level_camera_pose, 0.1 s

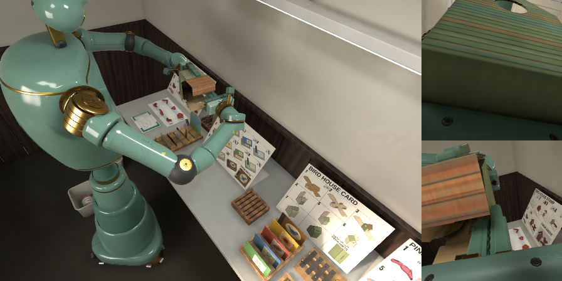R 24 617 874, -49 0 87, 87 0 49, 1. L -19 609 885, 48 0 -88, 1 100 0, 110. Base. Camera 1981, 5 72 69, 100 -6 0
R506654468451500587587500549001 L495652471548500412501600500110 B500500500

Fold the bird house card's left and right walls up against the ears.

R506654468452500588588500548000 L496652471548500412501600500110
